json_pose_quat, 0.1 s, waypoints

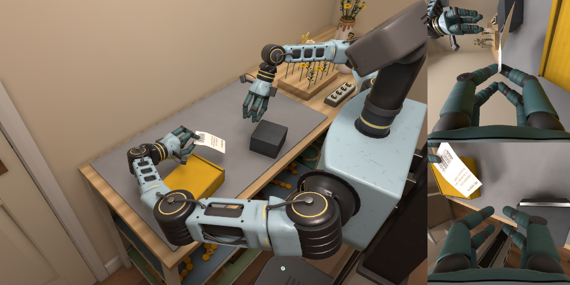R 421 -194 179, 1 47 -88, -3 -88 -47, 12, tips 18 -14 131, 19 14 131, -19 14 131, -19 -14 131. L 550 -16 146, -15 -97 -21, 4 20 -98, 0, tips 19 4 129, 19 -6 130, -19 -5 130, -19 4 130. Base. Camera 53 577 846, 41 -60 -69, -82 -57 0
{"right": {"position": [0.421, -0.194, 0.179], "rotation": [0.244, -0.970, 0.015, -0.003], "gripper": 0.012, "thumb": [0.018, -0.014, 0.131], "index": [0.019, 0.014, 0.131], "middle": [-0.019, 0.014, 0.131], "ring": [-0.019, -0.014, 0.131]}, "left": {"position": [0.550, -0.016, 0.146], "rotation": [0.047, -0.062, -0.774, 0.628], "gripper": 0.000, "thumb": [0.019, 0.004, 0.129], "index": [0.019, -0.006, 0.130], "middle": [-0.019, -0.005, 0.130], "ring": [-0.019, 0.004, 0.130]}, "base": [0.000, 0.000, 0.000]}

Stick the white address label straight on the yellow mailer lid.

{"right": {"position": [0.429, -0.165, 0.177], "rotation": [0.243, -0.970, 0.019, -0.005], "gripper": 0.013, "middle": [-0.019, 0.015, 0.131], "ring": [-0.019, -0.015, 0.131]}, "left": {"position": [0.537, 0.016, 0.147], "rotation": [-0.021, 0.015, -0.783, 0.621], "gripper": 0.001, "thumb": [0.018, -0.023, 0.110], "index": [0.019, 0.034, 0.094], "middle": [-0.019, 0.034, 0.095], "ring": [-0.019, -0.036, 0.093]}, "base": [0.000, 0.000, 0.001]}
